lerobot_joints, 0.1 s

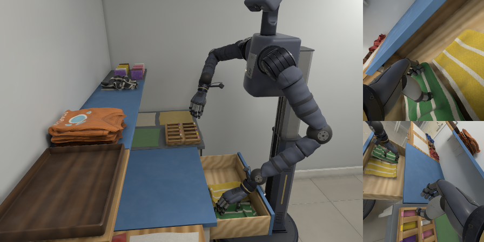R joints 62 62 -97 133 43 -39 17, 358 -116 991, 8 1 -100, 41 91 4, 34, tips 15 23 124, 21 71 125, 4 71 125, -13 71 122, -27 74 109. L joints -36 16 -1 88 -11 -10 28, 256 320 685, 10 4 -99, -99 -7 -11, 65, tips 15 -7 125, 21 -87 125, 4 -87 125, -13 -88 122, -28 -89 109. Torso joints 845. Base. Camera 468 1232 1556, 0 -91 -41, -100 1 -2
{"right_j1.pos": 61.8, "right_j2.pos": 61.7, "right_j3.pos": -96.5, "right_j4.pos": 133.0, "right_j5.pos": 43.0, "right_j6.pos": -39.3, "right_j7.pos": 16.9, "right_grip.pos": 35, "right_thumb_x.pos": 14.8, "right_thumb_y.pos": 22.5, "right_thumb_z.pos": 124.4, "right_index_x.pos": 20.8, "right_index_y.pos": 71.2, "right_index_z.pos": 125.2, "right_middle_x.pos": 3.9, "right_middle_y.pos": 71.5, "right_middle_z.pos": 125.0, "right_ring_x.pos": -12.8, "right_ring_y.pos": 71.5, "right_ring_z.pos": 121.9, "right_little_x.pos": -27.5, "right_little_y.pos": 73.6, "right_little_z.pos": 109.4, "left_j1.pos": -35.9, "left_j2.pos": 15.9, "left_j3.pos": -0.8, "left_j4.pos": 87.6, "left_j5.pos": -10.9, "left_j6.pos": -9.7, "left_j7.pos": 28.3, "left_grip.pos": 68, "left_thumb_x.pos": 14.8, "left_thumb_y.pos": -6.9, "left_thumb_z.pos": 124.5, "left_index_x.pos": 21.2, "left_index_y.pos": -86.8, "left_index_z.pos": 125.3, "left_middle_x.pos": 4.1, "left_middle_y.pos": -86.9, "left_middle_z.pos": 125.5, "left_ring_x.pos": -12.6, "left_ring_y.pos": -87.6, "left_ring_z.pos": 121.8, "left_little_x.pos": -27.9, "left_little_y.pos": -89.5, "left_little_z.pos": 108.7, "t1.pos": 844.8, "forward.pos": 0.0, "left.pos": 0.0, "turn_left.pos": 0.0}

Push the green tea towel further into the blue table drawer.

{"right_j1.pos": 61.8, "right_j2.pos": 61.7, "right_j3.pos": -96.5, "right_j4.pos": 133.0, "right_j5.pos": 43.0, "right_j6.pos": -39.4, "right_j7.pos": 16.9, "right_grip.pos": 35, "right_thumb_x.pos": 14.9, "right_thumb_y.pos": 22.3, "right_thumb_z.pos": 124.4, "right_index_x.pos": 20.8, "right_index_y.pos": 70.8, "right_index_z.pos": 125.2, "right_middle_x.pos": 4.0, "right_middle_y.pos": 71.5, "right_middle_z.pos": 124.9, "right_ring_x.pos": -12.7, "right_ring_y.pos": 71.5, "right_ring_z.pos": 121.9, "right_little_x.pos": -27.5, "right_little_y.pos": 73.8, "right_little_z.pos": 109.4, "left_j1.pos": -35.1, "left_j2.pos": 16.3, "left_j3.pos": -1.3, "left_j4.pos": 87.1, "left_j5.pos": -10.6, "left_j6.pos": -10.3, "left_j7.pos": 28.4, "left_grip.pos": 75, "left_thumb_x.pos": 14.8, "left_thumb_y.pos": -3.3, "left_thumb_z.pos": 124.5, "left_index_x.pos": 21.2, "left_index_y.pos": -90.3, "left_index_z.pos": 125.3, "left_middle_x.pos": 4.2, "left_middle_y.pos": -90.4, "left_middle_z.pos": 125.5, "left_ring_x.pos": -12.6, "left_ring_y.pos": -91.0, "left_ring_z.pos": 121.8, "left_little_x.pos": -26.9, "left_little_y.pos": -90.4, "left_little_z.pos": 108.2, "t1.pos": 844.8, "forward.pos": 0.0, "left.pos": 0.0, "turn_left.pos": 0.0}
